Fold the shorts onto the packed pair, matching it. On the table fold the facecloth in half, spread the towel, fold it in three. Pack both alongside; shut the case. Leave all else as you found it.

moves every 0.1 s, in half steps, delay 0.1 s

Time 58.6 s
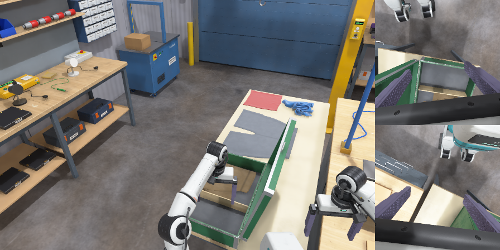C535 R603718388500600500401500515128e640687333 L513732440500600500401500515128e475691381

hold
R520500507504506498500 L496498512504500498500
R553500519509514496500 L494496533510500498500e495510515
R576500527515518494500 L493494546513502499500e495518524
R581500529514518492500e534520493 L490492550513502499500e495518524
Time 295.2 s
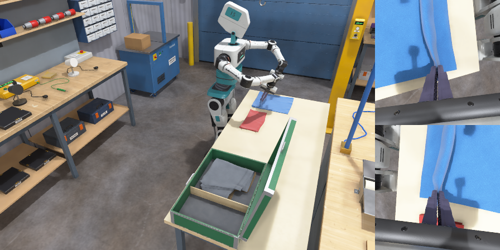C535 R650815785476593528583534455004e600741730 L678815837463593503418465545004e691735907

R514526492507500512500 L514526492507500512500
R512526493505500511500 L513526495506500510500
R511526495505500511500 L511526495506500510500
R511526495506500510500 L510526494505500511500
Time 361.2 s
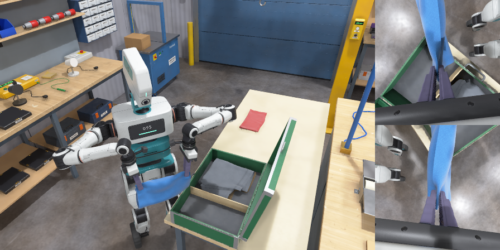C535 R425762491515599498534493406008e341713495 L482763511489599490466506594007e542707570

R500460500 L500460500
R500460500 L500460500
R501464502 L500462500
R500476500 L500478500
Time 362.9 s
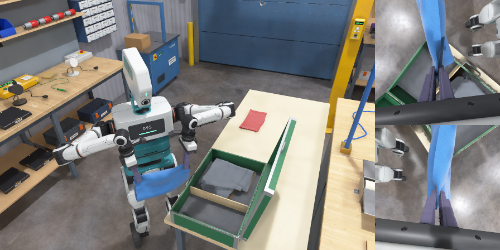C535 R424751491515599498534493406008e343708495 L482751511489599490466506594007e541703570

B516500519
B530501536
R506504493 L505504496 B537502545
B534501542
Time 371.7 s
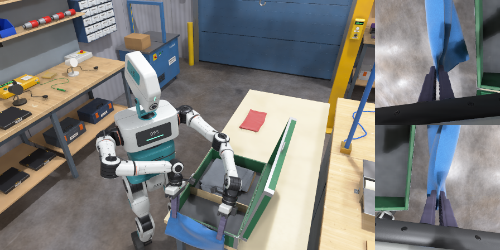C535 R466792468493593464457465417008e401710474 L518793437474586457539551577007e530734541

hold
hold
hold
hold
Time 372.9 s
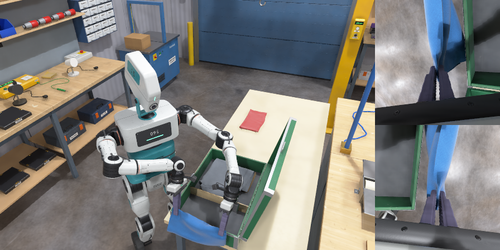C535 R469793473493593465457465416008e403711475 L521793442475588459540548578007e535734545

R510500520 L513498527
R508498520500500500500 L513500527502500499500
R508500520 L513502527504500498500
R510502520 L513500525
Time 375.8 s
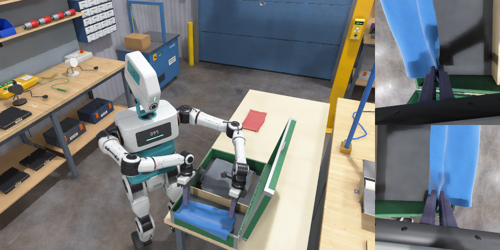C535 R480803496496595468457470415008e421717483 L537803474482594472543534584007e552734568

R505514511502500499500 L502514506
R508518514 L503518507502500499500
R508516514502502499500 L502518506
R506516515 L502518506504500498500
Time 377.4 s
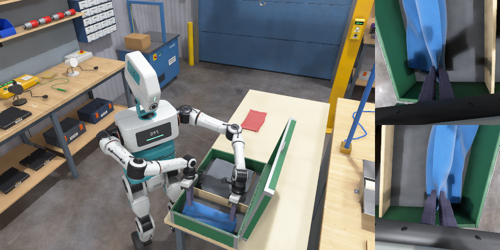C535 R485817506499597475456477413008e426726486 L540817479485596477544527586007e551739568

R506514510505500496500 L504514509507500497500
R507514512506500498500 L505514511507500497500
R505514513506500498500 L506512510507500495500
R505514513506500498500 L506514510507500495500
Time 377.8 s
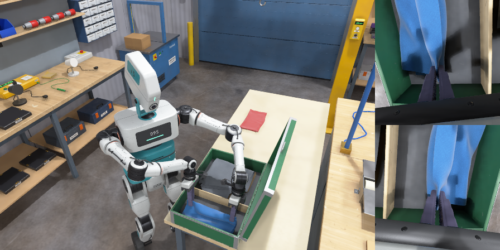C535 R487820509500597478455480413008e426728486 L541820481487598482544522587007e550740567

R505512511506500498500 L506512510507500497500
R503508507 L503508507
hold
hold
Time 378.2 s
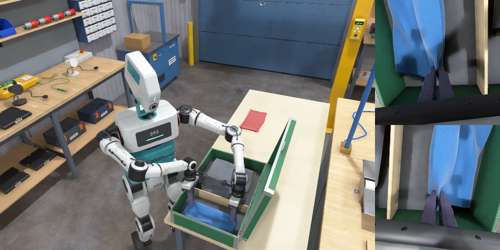C535 R488822510501598480455483412008e427730487 L541822483489598486545518588007e550740566

hold
R501502502 L504502505502500499500
R502504504504500498500 L506504508504500498500
R502506504 L506504510504500498500
R503506501503498497500 L505504511503500497500
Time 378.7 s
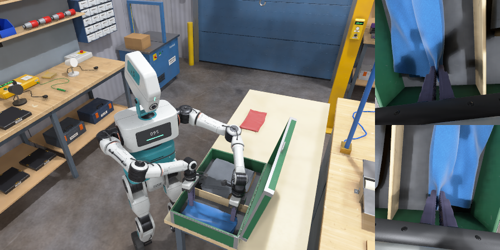C535 R488822511502598481455483412008e426731487 L542822484489599487545517588007e550740566

R503506503503498497500 L507506512503500497500
R502504504504500498500 L506504510504500498500
R502504504 L505504511504500500500
R501506502504500498500 L505506511504500498500
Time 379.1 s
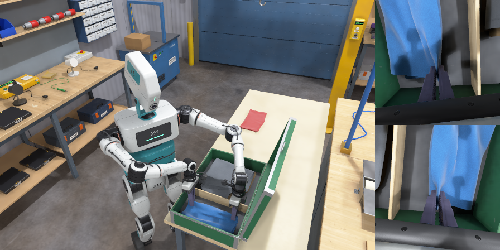C535 R488823512503598483455486412008e426732486 L543823486491599489545514588007e550740567

R502506504 L506506510
R501506502 L504504509504500498500
R501506502502500499500 L503502507
hold
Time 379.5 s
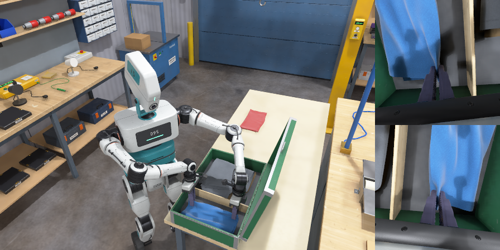C535 R489824512504599484455487411008e426732486 L544824488491599491545512588007e551740567

hold
hold
R501500502501500502512 L503500501498500501513
R502500504501502502526 L504500505498500501527
R503498507 L504500509
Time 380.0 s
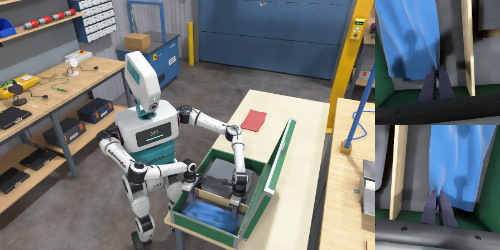C535 R489824512504599484455488411008e426732486 L545824489491599491545512588007e551740568

R505496511502500499534 L504496509502500499535
R506492510 L504492509
R506488510504500498509 L504488509504500498504
R506482510 L505482511
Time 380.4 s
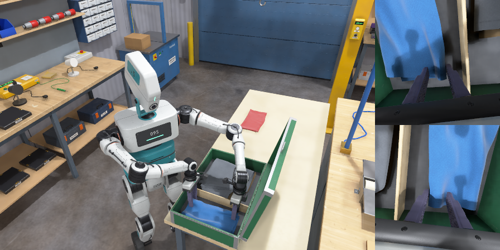C535 R489824514504599485455488412042e427732487 L546824491491599491545512588042e552739570

R506476510 L504476509
R504470509 L505470507
R502466506 L501466502
R502466504 L500466500
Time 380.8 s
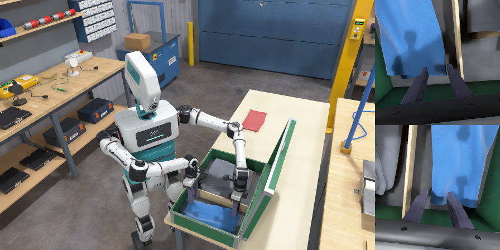C535 R491818516504599486455489411046e427730487 L547819493492599492545511589046e553737572

R502464504 L499464498
R496456502 L495456498
R491446499498500501500 L489446494498500501500
R490442498 L487442495
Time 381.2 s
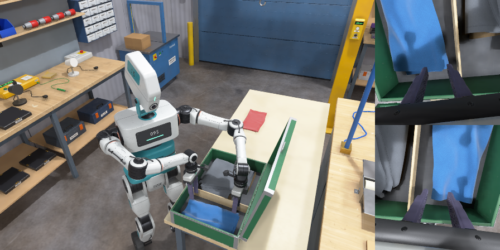C535 R491810517504599486455490411046e427725487 L546810492492599492545511589046e554734572

R490442498498500501500 L489440494498500501500
R490442498 L488440492
R490440498499500503500 L486442493
R489442500 L486442493498500501500
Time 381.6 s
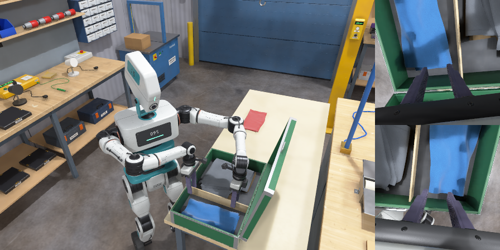C535 R489797517504599485455488412046e424718485 L544797491492599490545512588046e554729572

R488442498498500501500 L486442493
R490442498496500502500 L489440494e496468495
R492446497e493464505 L489444494499500503500
R496466500 L492466497
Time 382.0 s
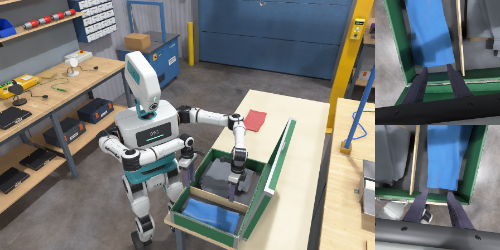C535 R486784516503599483455487412046e422711485 L541784489491599489545513588046e554723571

R498488501 L497490499500500500500
hold
hold
R504534498500500500468 L504532500500500500468
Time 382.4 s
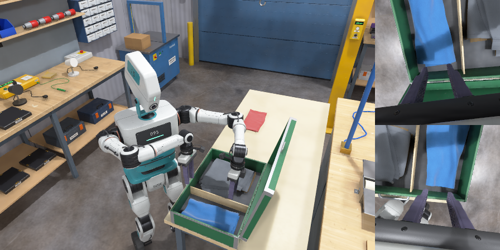C535 R486779516503598483455486412046e422708486 L540780489491599489545514588046e553721571

R506566498 L507564501
R510576498 L512578502
R510574498 L512576504
R507574497 L510576504
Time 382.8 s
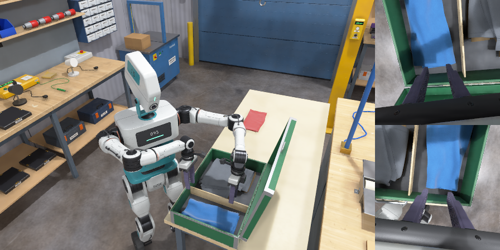C535 R487791516503598483455486412046e423713486 L541791489491599489545514588031e554725571

R508576499 L510574504
R508576499 L512574502
R507574497 L512574502
R507574497 L510574502
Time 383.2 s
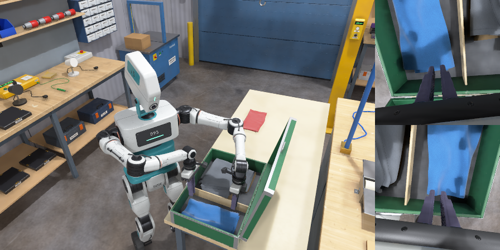C535 R489807515503599483455486412014e426723486 L543807490491599489545514588014e554733572

R508570499 L510570502
R506542500 L507544501
R502512499
hold
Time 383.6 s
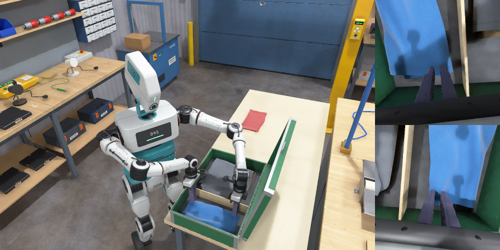C535 R490821515502598483455486412014e428730488 L545821490491599489545514588014e553739571

hold
R500500500 L500500500
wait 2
R500502500 L500502500
R500504500
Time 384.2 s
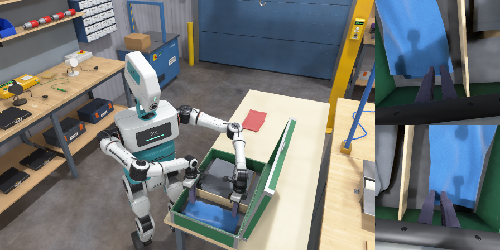C535 R490821515503598483455486412014e428730488 L545821490491599489545514588014e553739571

R500504500
R499504498 L499502498
R501504497
R502504499 L500502500
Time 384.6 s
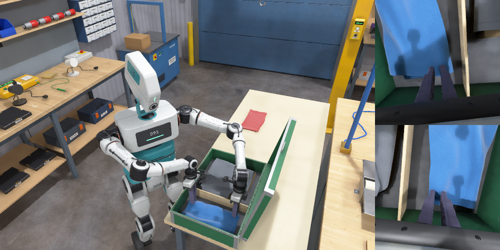C535 R490822515503598483455486412014e428731488 L545821490491599489545514588014e553739571

R500504500 L500502500
R500504500 L500504500
R499504498
R500504500
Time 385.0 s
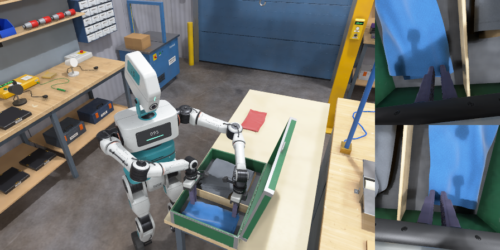C535 R490823515503598483455486412014e428731488 L545822490491599489545514588014e553739571

R500504500 L500502500
R500504500
R499504498 L500504500
hold
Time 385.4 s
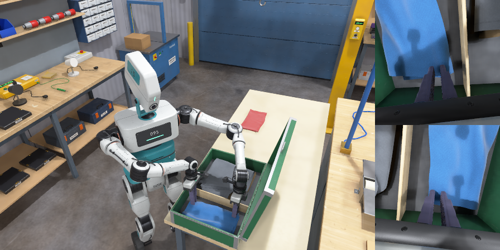C535 R490824515503598483455486412014e428732488 L545822490491599489545514588014e553739571

R499504498 L499504498
hold
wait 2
R500502500 L501502502
R501506502 L501508502
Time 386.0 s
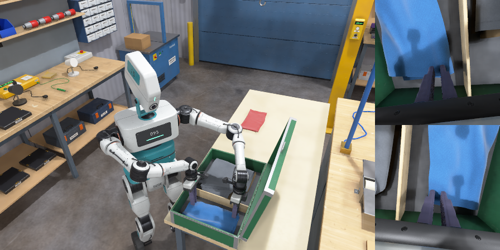C535 R490824514503598483455486412014e428732488 L545823490491599489545514588014e552740571

L501512502
R501506502 L501514502
R501506502 L501512502
hold
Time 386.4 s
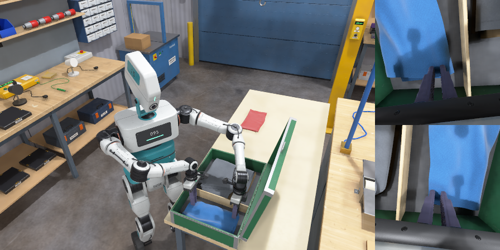C535 R490825515503598483455486412014e428733489 L545825490491599489545514588014e552741571

L500502500
hold
R500504500 L500504500
hold
hold
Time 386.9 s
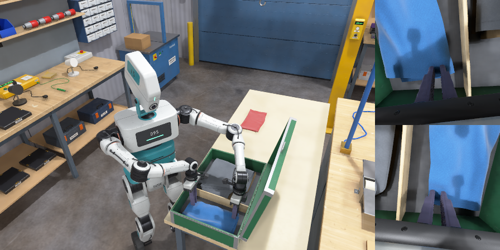C535 R490825515503598483455486412014e429733489 L545825490491599489545514588014e552741571

hold
hold
R499504498
hold
hold
R500502500
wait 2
R501502502 L503504501
R503504507 L503504503
R505504511 L504504505
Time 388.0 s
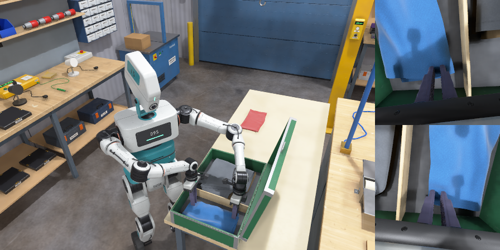C535 R490826515503598483455486412014e429733489 L545825490491599489545514588014e552741571

R507504512 L504504505
R507504512 L502504504
R505504513 L502502504
R506504515500500500497 L502502504
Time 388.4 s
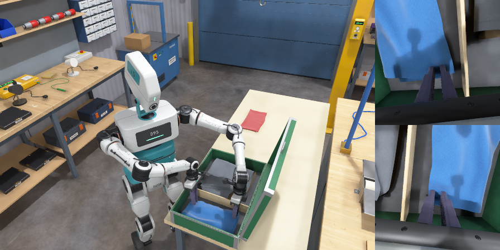C535 R492826517503598482455486412014e430734491 L546826491491599489545514588014e552741571

R508504514500500500509 L503502503
R507504512 L503504503
R507504512 L502504506
R508504514
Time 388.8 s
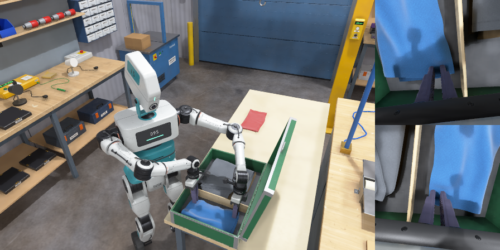C535 R493826519503598482455485412012e432734492 L546826492491599489545514588014e553741572

R506504515 L503502503
R506504515 L504502505
R508506514 L504504505
R508506514 L502504504
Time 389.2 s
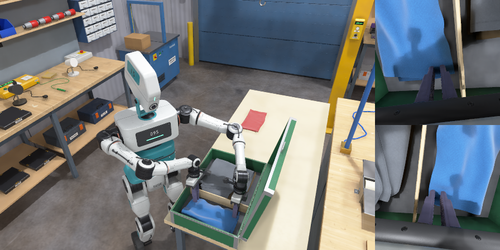C535 R494826522503598482455485412014e434735494 L546827493491599489545514588014e553741573

R506504515 L502502504
R506506515 L502504506
R506506515
R505506513 L502504504
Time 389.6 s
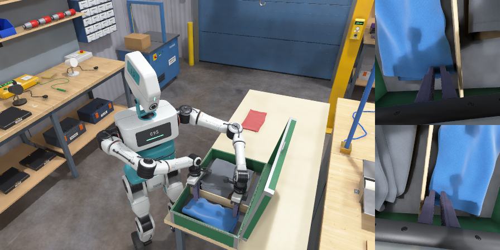C535 R495827524503598482455485412014e435735496 L547827494491599489545514588014e553741574

hold
hold
R504478509 L500474500
R502450506504500498533 L499444498500500500532
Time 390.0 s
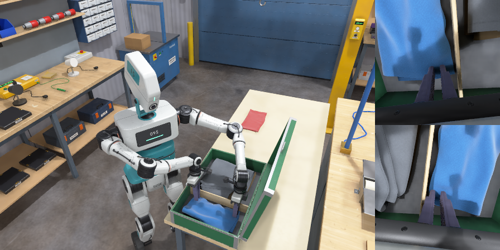C535 R495827524502598481455484412013e436735497 L547827494491599489545514588014e554741574

R498432501502500499500 L497428497
R492426492 L493428499
R491426493 L492428497
R491428493 L493428499
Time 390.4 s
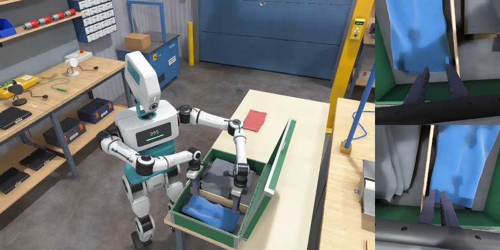C535 R495814524503598483455486412013e434728494 L546813494491599488545514588046e555736576

R490428496 L493428499
R489428494 L493428499
R491430493 L491428499
R491430493 L494430500
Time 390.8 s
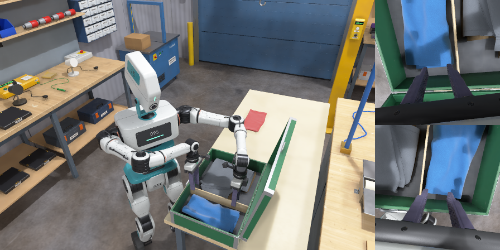C535 R492798523503598483455486412046e431719491 L545797493491599488545514588046e556730576

R490430496 L494430500
R489428494 L493428499
R491428493 L493428499e495462493
R491434495 L493434499e495468493
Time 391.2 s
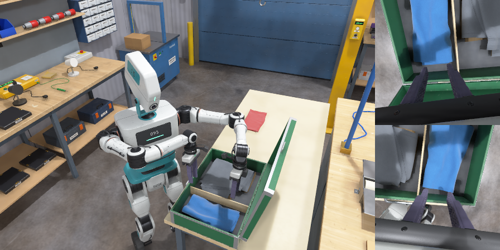C535 R490782522503598483455486412046e427711490 L543782493491599488545514588046e555724576

R494460496 L496460500e496482491
L497488499
hold
hold
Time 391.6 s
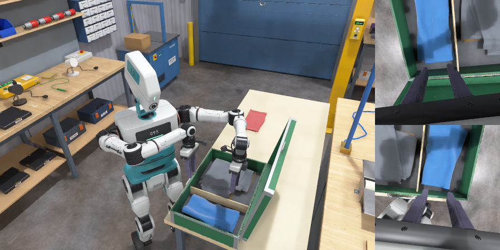C535 R489773521503598483455486412046e426706489 L542772493491599489545514588046e555719575

L500500500
hold
R485498491502492499497 L486498508503492501497
R461496473504478500497 L461494520503478503497
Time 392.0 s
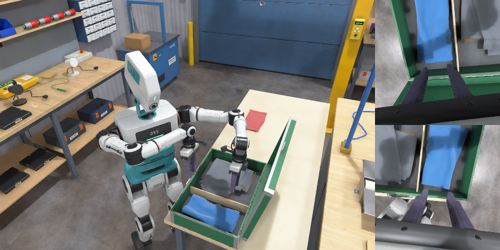C535 R489773521503598483455486412046e426706489 L542772493491599489545514588046e555719575

R441492462505466502500 L441492529505468502500
R433492458505464502500 L433492532505464502500
R435494458505464502500 L435494531506464504500
R438494459505464502500 L435494531506464504500
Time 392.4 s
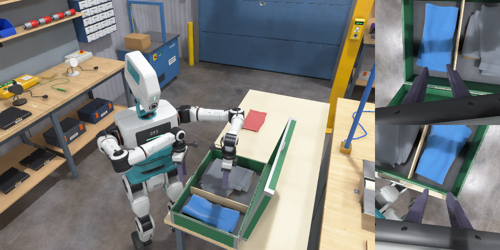C535 R476771513507599488478489403043e412708480 L529771500492599490521512597043e556718577

R436492459505464502500 L435492531508464503500
R433492458505466502500 L434492534508466503500
R433492458505466502500 L436494533506466504500
R436494459505464502500 L436494533506464504500e496484495
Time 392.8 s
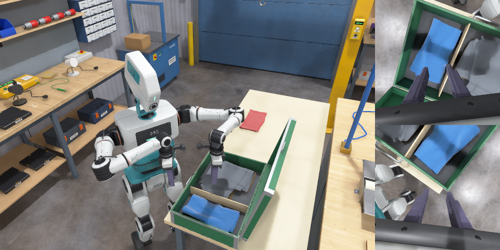C535 R462770504509599494505493400043e394711472 L515769507493599492495507600043e555716577

R436494459506464504500 L435492531506464504500e494482492
R436492459506464504500 L435492531508464503500e492482486
R436492459505464502500 L435492531508464503500
R433494458505464502500 L434494534506464504500
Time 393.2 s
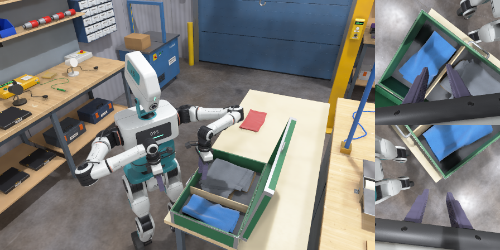C535 R448768495508600500532498405043e375715469 L501768514493600495468503595043e554713575

R448494469504472500500 L450494525503472503500
R477498486 L477498512
R497500497
hold
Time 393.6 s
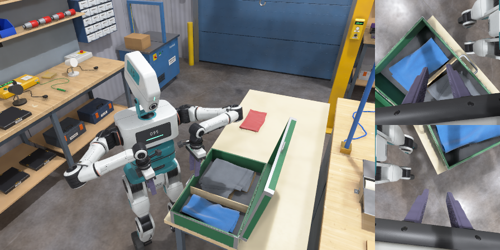C535 R439767490508600504547500412043e363718470 L493767518493600495453501588043e552710572

hold
hold
hold
B498500495
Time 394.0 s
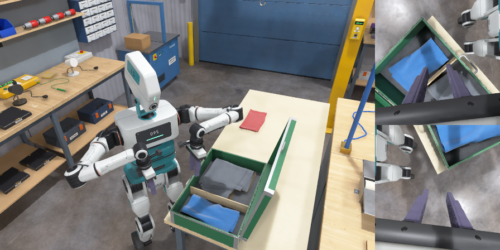C535 R439767490508600504547500412043e363718470 L493767518492600496453500588043e552710572

B495500486
B491500475
B487500466
L497498499 B484501457
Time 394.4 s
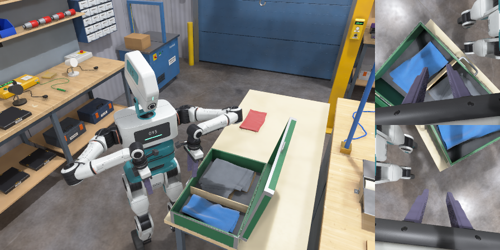C535 R433767491508600504542500409043e357718474 L488767517492600496458500591043e551710569

R498500501 B481501448
B478501441
L498500501 B476501435
B474502429
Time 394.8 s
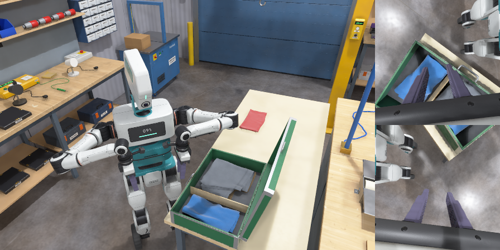C535 R414767499509600502526500404043e338718493 L472767515492600498474500596043e543710557

B472502425
B471502422
R498500501 L500500500500500500500 B471502421
L500500500 B471502420
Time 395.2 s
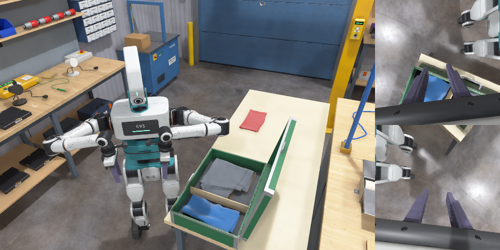C535 R390767515509600500504500400043e315718526 L450767517491600500497500600043e529710542

B471502421
B472502424
B473502428
B475502432
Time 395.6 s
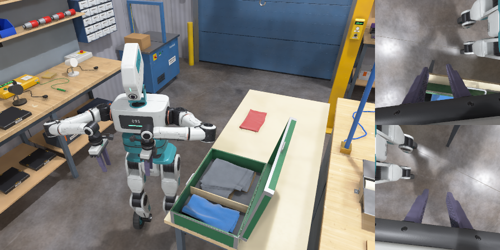C535 R369767537509600498480500402043e299718565 L429767525492600502520500598043e511710529

B477502437
B480501445
R502500499 B483501453
B486500462
